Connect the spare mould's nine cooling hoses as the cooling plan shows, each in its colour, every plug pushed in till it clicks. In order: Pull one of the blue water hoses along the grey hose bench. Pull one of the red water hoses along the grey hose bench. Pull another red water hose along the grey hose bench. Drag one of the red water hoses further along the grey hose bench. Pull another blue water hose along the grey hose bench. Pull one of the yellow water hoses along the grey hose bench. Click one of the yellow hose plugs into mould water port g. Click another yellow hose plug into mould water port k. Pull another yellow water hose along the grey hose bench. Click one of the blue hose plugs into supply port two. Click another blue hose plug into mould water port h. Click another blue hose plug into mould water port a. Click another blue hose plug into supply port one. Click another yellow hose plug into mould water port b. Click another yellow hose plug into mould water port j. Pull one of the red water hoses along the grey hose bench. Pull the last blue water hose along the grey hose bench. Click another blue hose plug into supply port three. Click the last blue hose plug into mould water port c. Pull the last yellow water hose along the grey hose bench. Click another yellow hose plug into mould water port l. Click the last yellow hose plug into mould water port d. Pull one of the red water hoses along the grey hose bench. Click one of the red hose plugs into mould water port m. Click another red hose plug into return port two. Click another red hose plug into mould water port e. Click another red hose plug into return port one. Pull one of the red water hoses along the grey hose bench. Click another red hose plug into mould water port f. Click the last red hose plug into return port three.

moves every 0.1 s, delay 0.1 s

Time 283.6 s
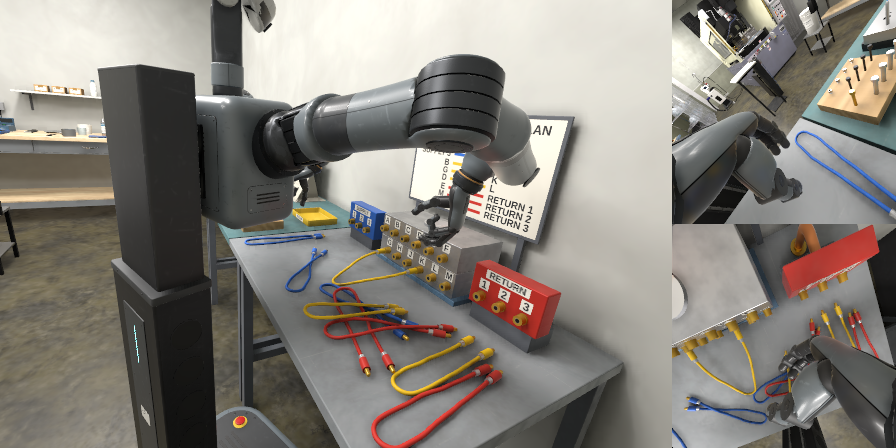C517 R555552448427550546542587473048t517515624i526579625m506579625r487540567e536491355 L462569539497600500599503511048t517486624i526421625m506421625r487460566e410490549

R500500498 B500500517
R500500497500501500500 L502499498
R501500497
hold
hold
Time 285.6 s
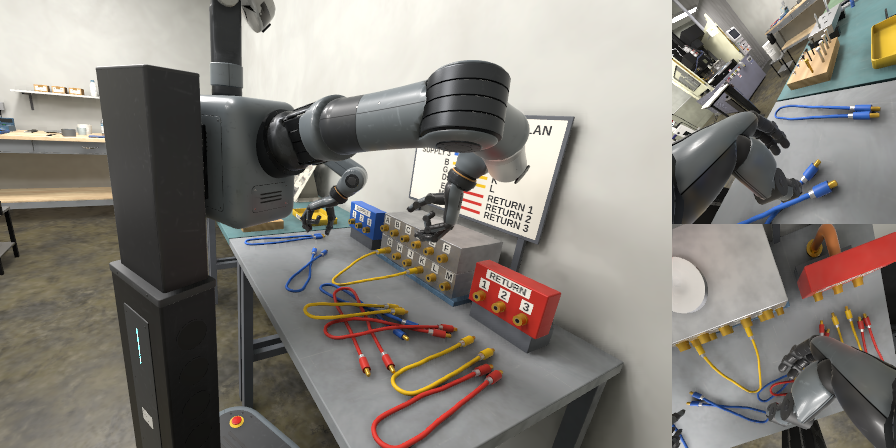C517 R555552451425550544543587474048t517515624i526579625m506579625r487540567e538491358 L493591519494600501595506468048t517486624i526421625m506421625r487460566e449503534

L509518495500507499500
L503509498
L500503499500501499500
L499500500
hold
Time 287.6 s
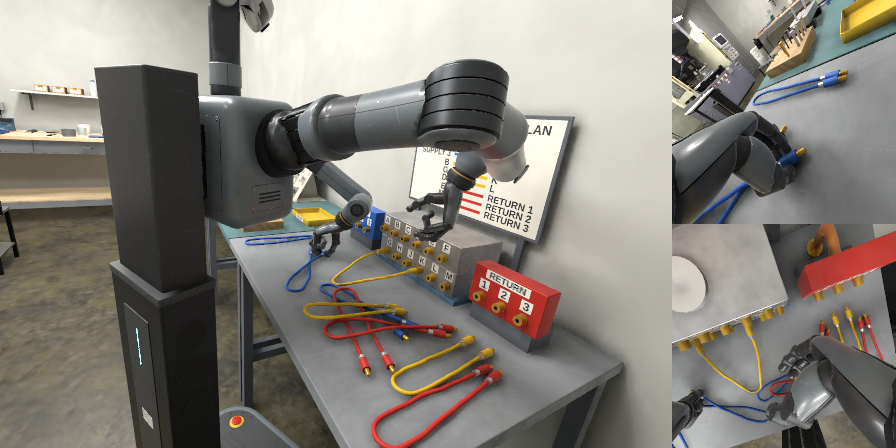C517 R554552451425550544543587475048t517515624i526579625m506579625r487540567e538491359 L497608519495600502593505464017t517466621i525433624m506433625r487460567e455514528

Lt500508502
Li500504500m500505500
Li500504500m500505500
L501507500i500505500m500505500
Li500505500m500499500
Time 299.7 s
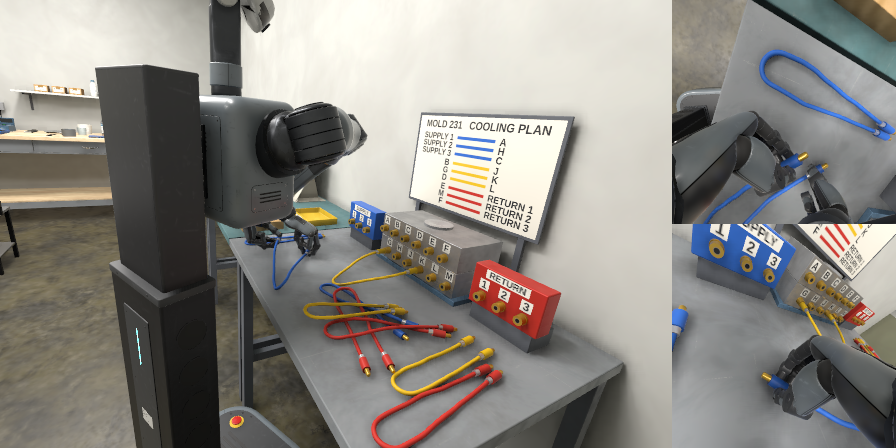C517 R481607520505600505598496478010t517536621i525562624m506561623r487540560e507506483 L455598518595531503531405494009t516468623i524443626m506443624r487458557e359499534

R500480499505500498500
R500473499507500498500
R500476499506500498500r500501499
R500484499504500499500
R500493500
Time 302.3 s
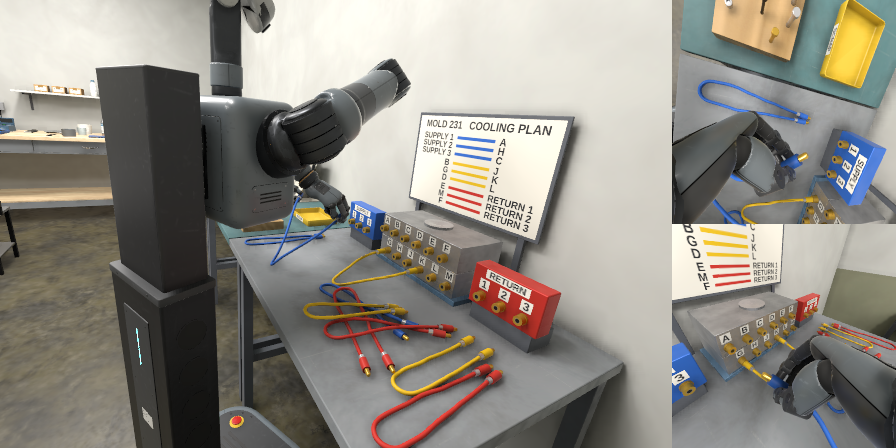C517 R509568501531587539573504432009t518536622i525563624m506562624r486543557e532474464 L471562546596526493523406475009t516468623i524443626m506443624r487458557e355486528

R534513482498516507500 L528474508511505500500
R534519485497514509500 L529482501510505502500
R533525488495512511500 L529490495509505503500
R530531493494509514500 L529499488509505504500
R527535498494506515500 L529507482508505506500e540492518
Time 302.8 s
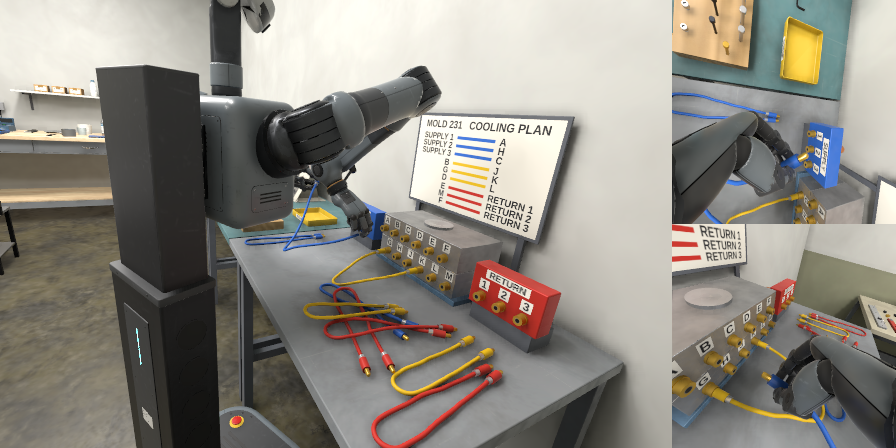C517 R528579493525594524550509414009t518536622i525563624m506561624r486543557e547482452 L487552548594531489523414455009t516468623i524443626m506443624r487458557e368484537

R524536501494503514500 L528515478507505507500
R519533503495501513500 L526521475506505508500
R510521502498500508500 L524526471505504508500
R503509501 L522530469504503508500
R500505500500500500500 L520532470503502509500
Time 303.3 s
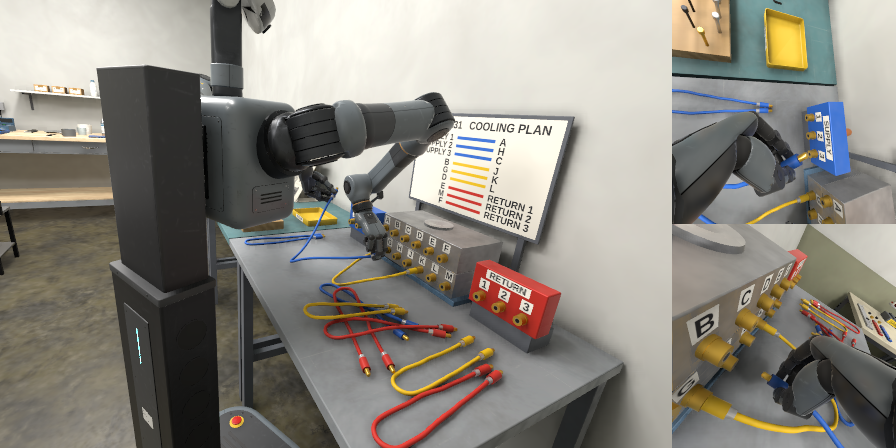C517 R537595494505599514544510411009t518536622i525563624m506561624r486543557e552493450 L502563535587546484530423444009t516468623i524443626m506443624r487458557e395484546

R499506500 L519534471502501509500e555511502
R499507500 L520535475501500507500e550513499
R500506500 L519533481500499505500e542517497
R500504500 L514524489500499503500
L509514496
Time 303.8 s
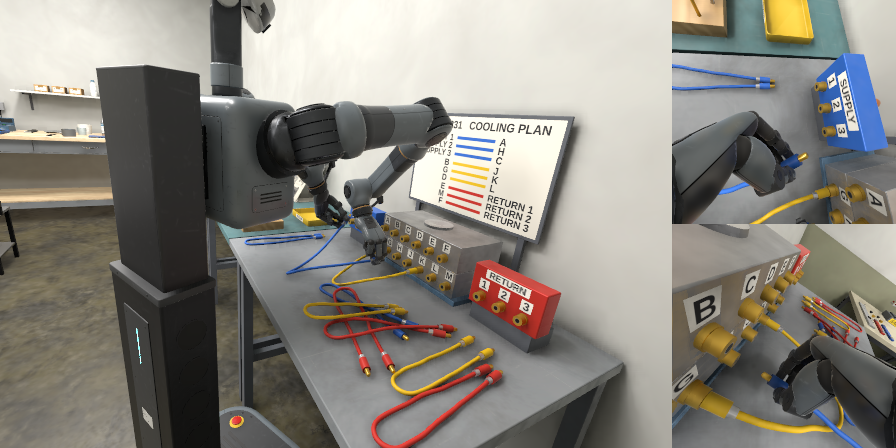C517 R537598494505599514544510411009t518536622i525563624m506561624r486543557e551495451 L513582523581557484539429442009t516468623i524443626m506443624r487458557e420492547

L504506499
hold
hold
R501500500
R506500503
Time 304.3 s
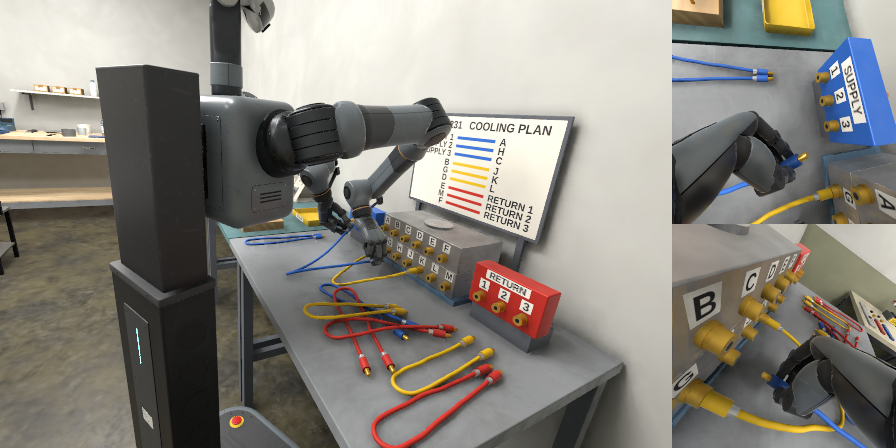C517 R537599494506599514544510411009t518536622i525563624m506561624r486543557e551495451 L515584522580557485540429442009t516468623i524443626m506443624r487458557e422493547

R512500505501499500500
R515500507
R516500507
R512500506500499500500
R507500504
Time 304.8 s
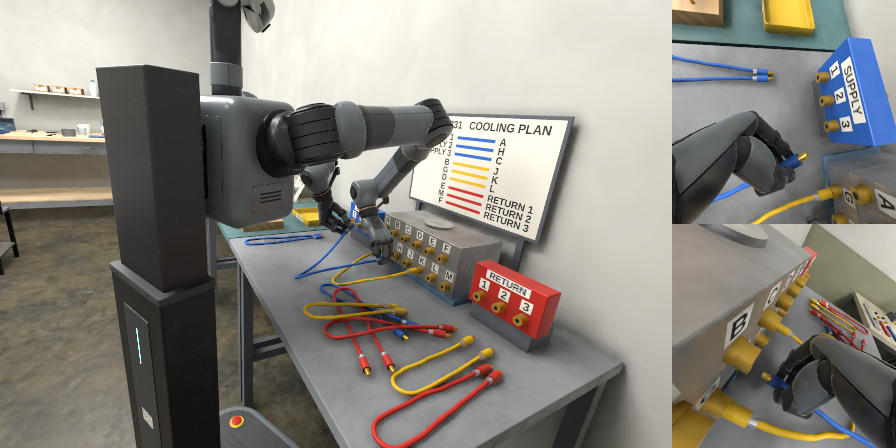C517 R544599498505599515545511411009t518536622i525563624m506562624r486543557e552495450 L515584522580557485540429442009t516468623i524443626m506443624r487458557e422493547

R505500502
R505499502
R505499502
R504500502
hold
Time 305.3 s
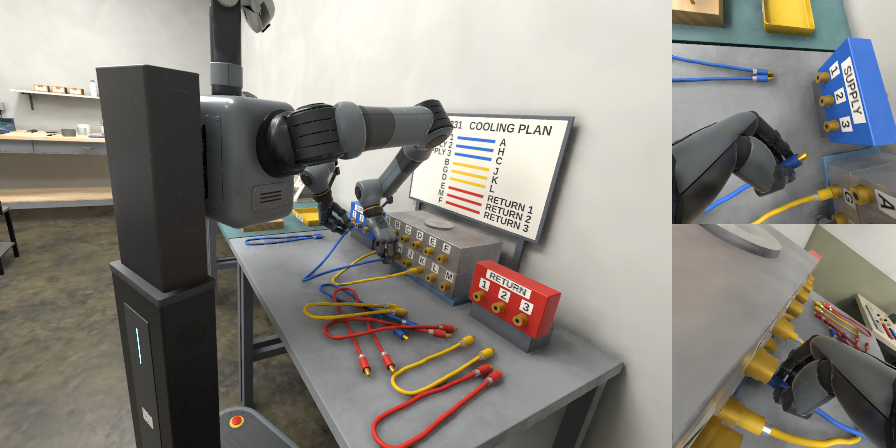C517 R546599499505599515545511412009t518536622i525563624m506562624r486543557e552496450 L515584522580557485540429442009t516468623i524443626m506443624r487458557e422493547

hold
hold
R500498500500501500500
R500496501500503500500
R501496502500503500500i499483493m500488495
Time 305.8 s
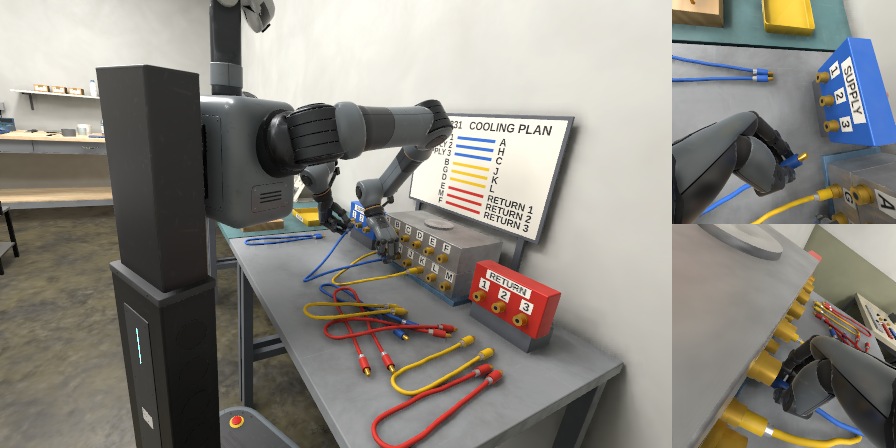C517 R547598500506599515544511411009t517536622i525563624m506562624r486543557e552496450 L515584522580557485540429442009t516468623i524443626m506443624r487458557e422493547

R502496502500502500500
R503497502501501500500
R505498503502501500500
R507498504502500500500
R507498505502500500500
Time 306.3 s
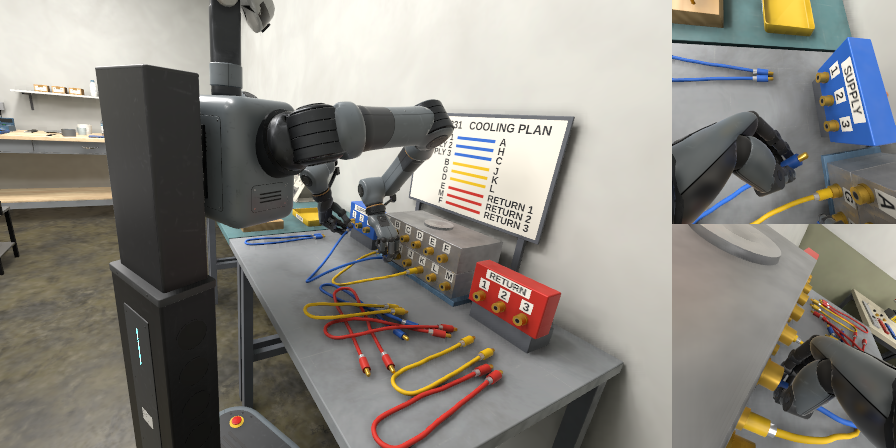C517 R548597501505599516541513410009t517536622i525563624m506562624r486543557e552496450 L515584522580557485540429442009t516468623i524443626m506443624r487458557e422493547

R507498505503500500500
R507498506503500500500
R507498506503500500500
R507498506504499500500
R508499505504499500500
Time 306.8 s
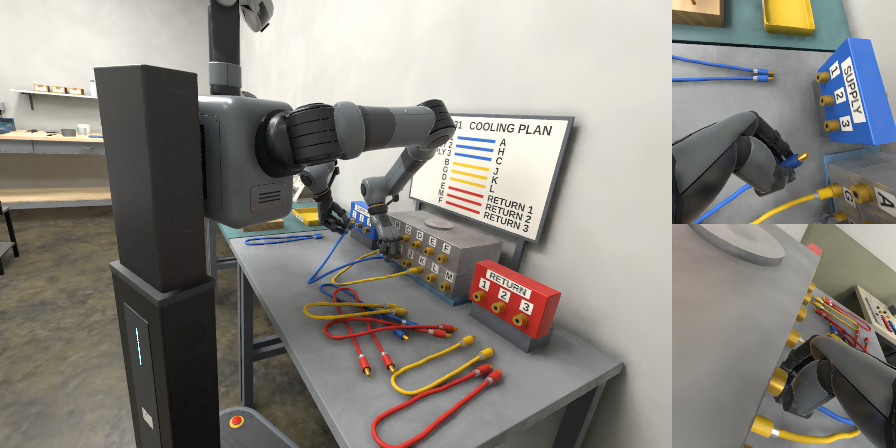C517 R548597501502598520541517410009t517537621i525563624m506562624r486543557e553496448 L515584522581557485540429442009t516468623i524443626m506443624r487458557e422493547

R508499504503500500500
R508499503503500500500t504525488i499484494m500485493
R507499502503499500500
R507498501503499500500
R507498501503500500500
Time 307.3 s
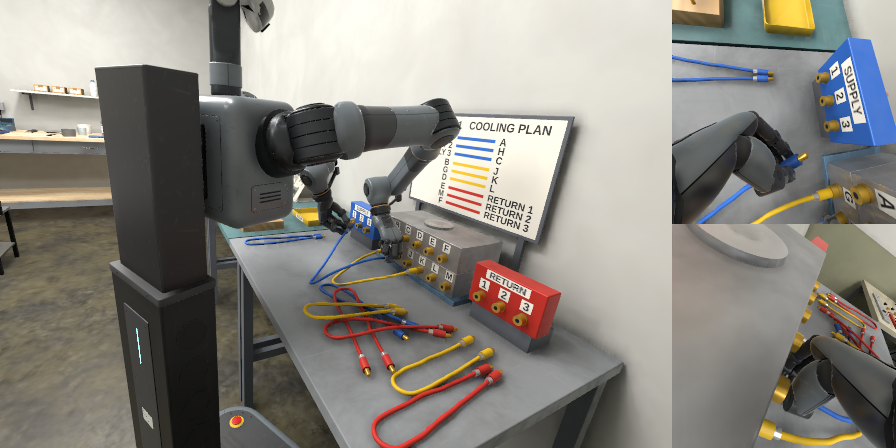C517 R549597501500597524541521411009t517537621i525563624m506562624r486543557e555495445 L515584522581557485540429442009t516468623i524443626m506443624r487458557e422493547

R507498503503500500500
R506498504
R504498502502500500500
R501498500
R499498499
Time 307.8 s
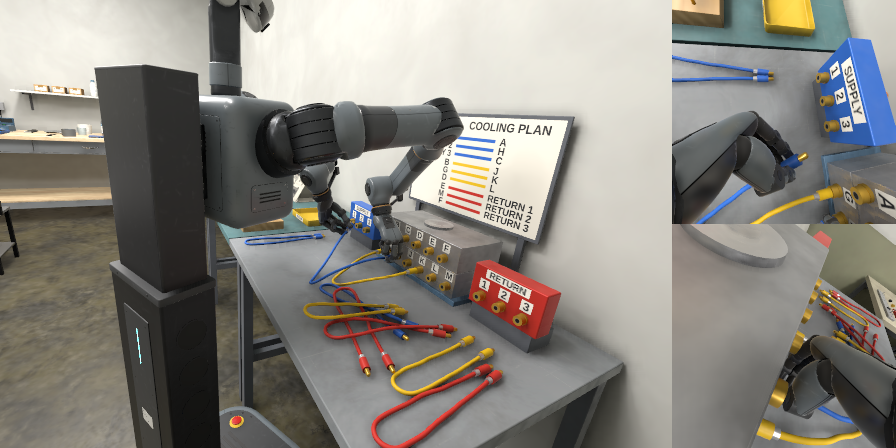C517 R549597501499596526540524412009t517537622i525563624m506562624r486543557e556495443 L515584522580557485540429442009t516468623i524443626m506443624r487458557e422493547

R497498499
hold
hold
R499498499t502520492i499488496m500489495
R500499500t501507498i500496499m500496499
Rt500499500i500501500m500501500
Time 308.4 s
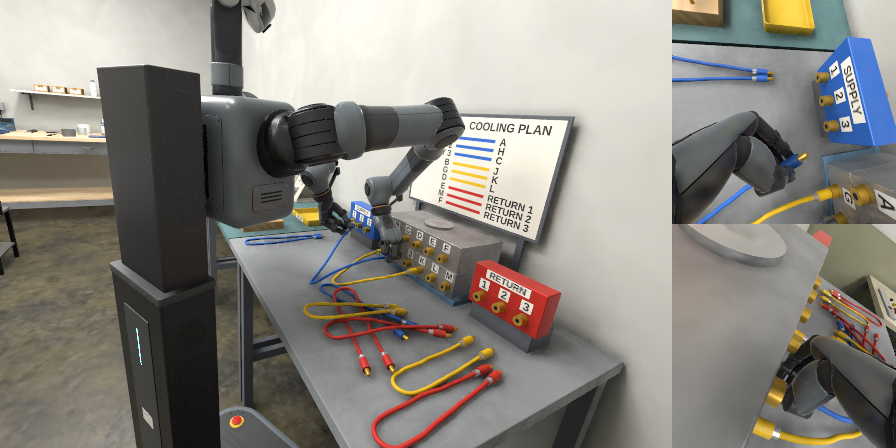C517 R549597501500596527540524412010t517536622i525563624m506562624r486543557e556494443 L515584522580557485540429442009t516468623i524443626m506443624r487458557e422493547

R500498500t500499500i500501500
R499494500499499499500t500499500i500502500m500502500
R497490499498499499500t500498500i500502500m500502500
R491486496496498498500t500493500i501506500m500506500r500499501e496488504
R485484493495497497500t500486501i501511500m500510500r500499505
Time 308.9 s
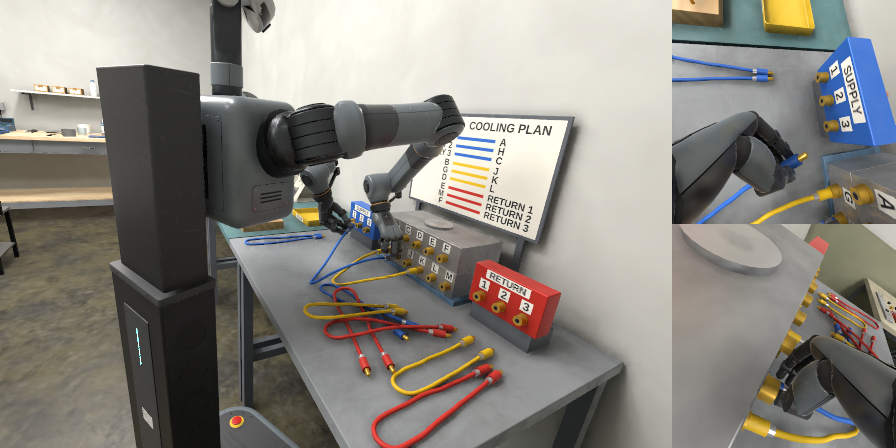C517 R548593500501597524542521412018t517532622i525567624m506566625r486543557e555491444 L515584522580557485540429442009t516468623i524443626m506443624r487458557e422493547

R478487490494496497500i501508500r500497507
R475492488494496497500t500491501r500498507
R480495490495498498500r500499505
R487496494497499499500r500500503
R494498497498499500500
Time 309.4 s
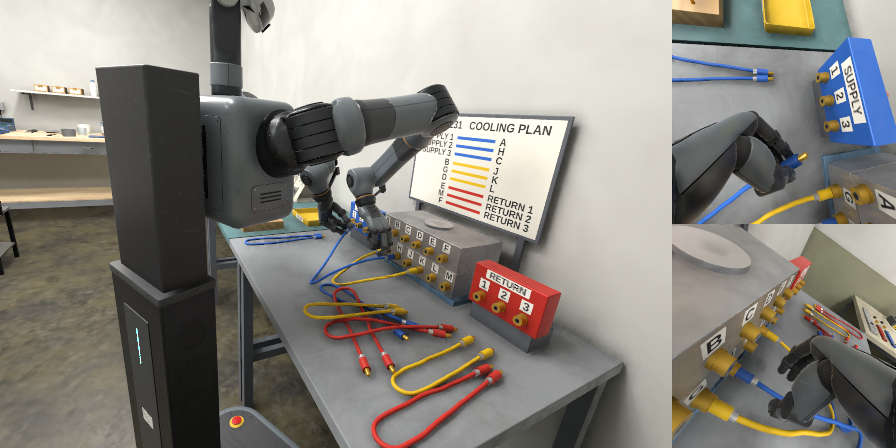C517 R537589494505599516548511413039t517520623i526575624m506575625r487540566e552488447 L515584522580557485540429442009t516468623i524443626m506443624r487458557e422493547

Rr500500501
hold
hold
R500494499t500495500i500504500m500504500 L499495502
R500486497 L498490504501500501500
R502474491502499501500 L497482507504501501500
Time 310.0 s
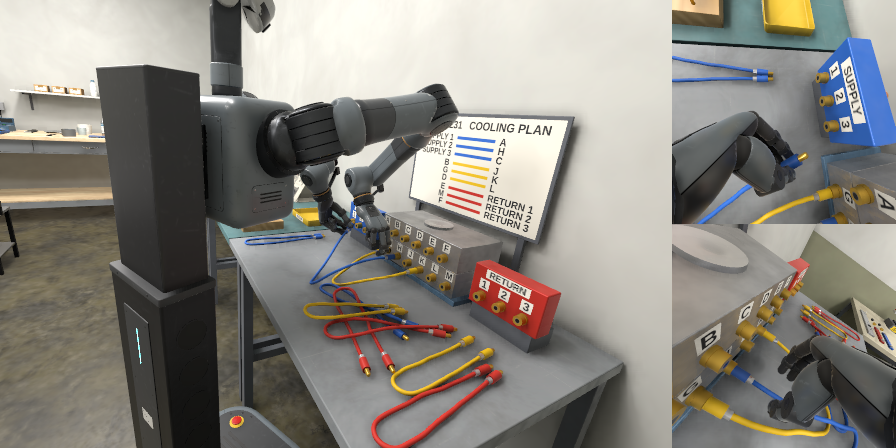C517 R537587494505599514548510413043t517517623i526577624m506577625r487540567e552486446 L515583523580558485540429442009t516468623i524443626m506443624r487458557e421492547

R505466485504498503500 L495477510508503502500
R508468477506497505500 L493477511512505505500
R510474470508496506500 L492482512514505508500
R512480465510496508500 L493488512514504509500
R512484463511495509500 L493493513513504510500
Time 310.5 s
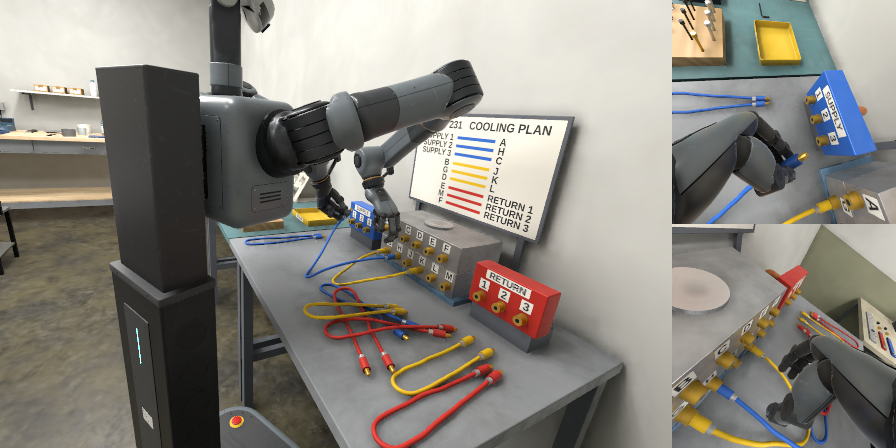C517 R541571482495597525552524418048t517514623i526579624m506579625r487540567e558477416 L511573529573568491542445427009t516468623i524443626m506443624r487458557e419483545

R511487462512494510500 L493497513512503512500e511488493
R510489462512494510500 L494500513511502512500e514490492
R509490462512495510500 L495503513509502512500
R508490463512494511500 L496506512506502514500
R507491465512494511500 L499509512504501515500
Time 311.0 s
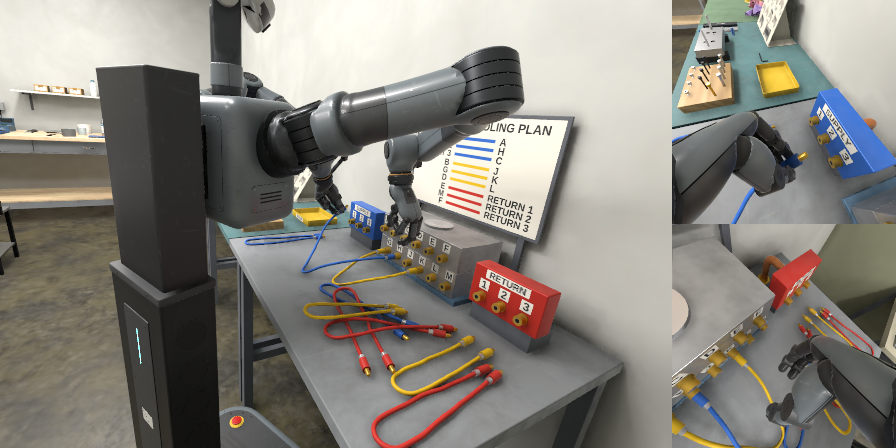C517 R547564462473585544552552432048t517514623i526579624m506579625r487540567e547485371 L506573537555584502547471417009t516468623i524443626m506443624r487458557e426479542

R507492466512494511500e453526447 L501511513503501516500
R507491468511494511500 L502513513501501517500
R506491470511495510500 L503515511499501517500
R505491471510495509500e464508479 L505516511497501517500
R504490473509495509500e470499485 L506517511495501516500
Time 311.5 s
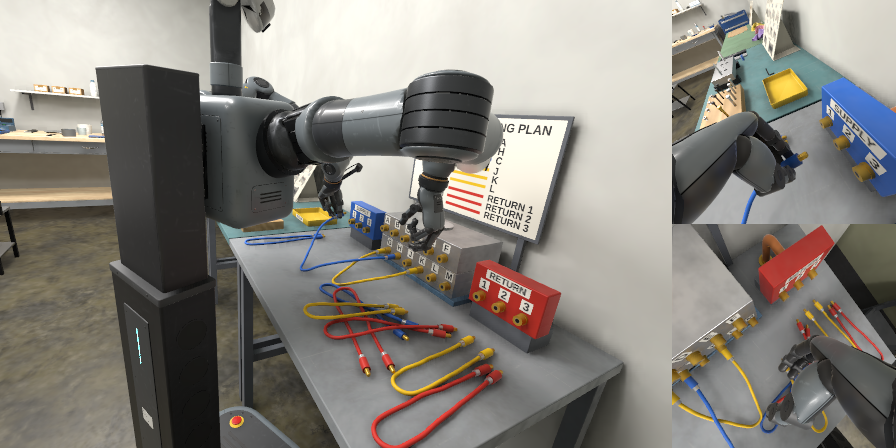C517 R551558445452567557546574451048t517514623i526579624m506579625r487540567e524495349 L506581543526597501552487416009t516468623i524443626m506443624r487458557e437485539

R503489476508495509500e478496491 L507519510494501515500
R504489478508496508500e482495494 L508520509494501513500
R504491482506497506500e488496496 L507516508495501509500
R502494487504497505500e494496498 L504511505497501505500
R501497494 L502506502499500502500
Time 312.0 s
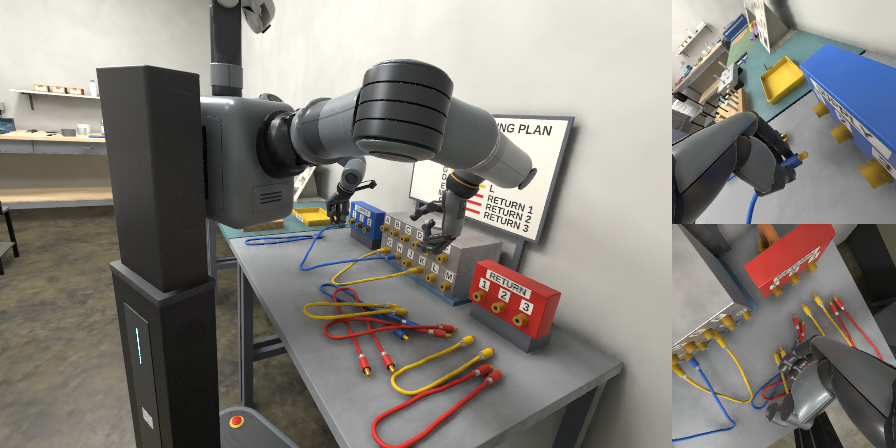C517 R553552433438551560537586465048t517514623i526579624m506579625r487540567e516493345 L509590548502599489554490416009t516468623i524443626m506443624r487458557e445496537

R500499498
hold
L499499501
L499499501500501500500
hold
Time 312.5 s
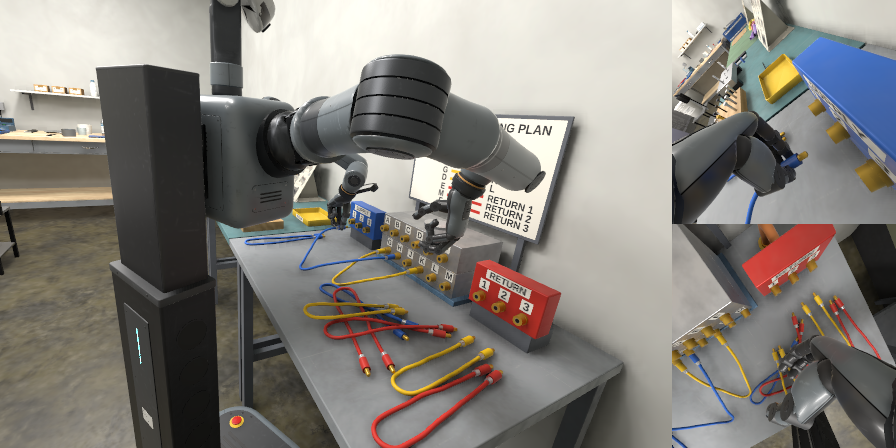C517 R554552432437550560536587466048t517514623i526579624m506579625r487540567e516493345 L509592548501599489554490416009t516468623i524443626m506443624r487458557e445497536

hold
hold
hold
L506500503
L512500506500501500500
L515500508500502500500
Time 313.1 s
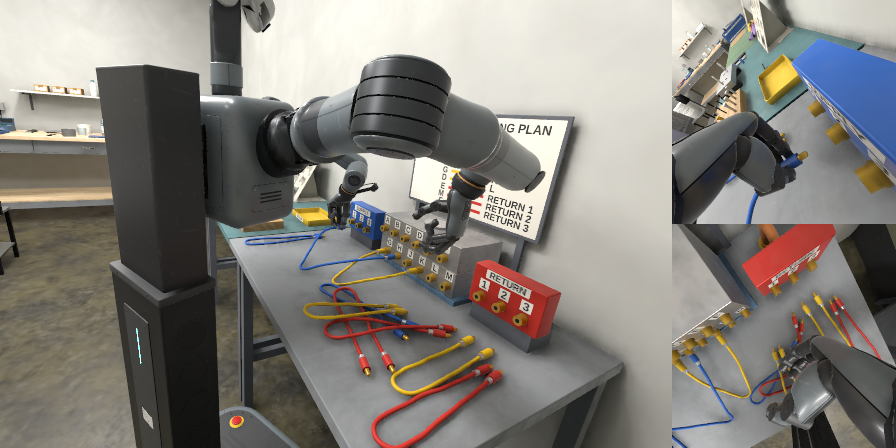C517 R553552432437550560536587466048t517514623i526579624m506579625r487540567e516493345 L511591549501599489553490416009t516468623i524443626m506443624r487458557e447498535

L515499508500502500500
L511499506
L507500503
L505500502
L504500502
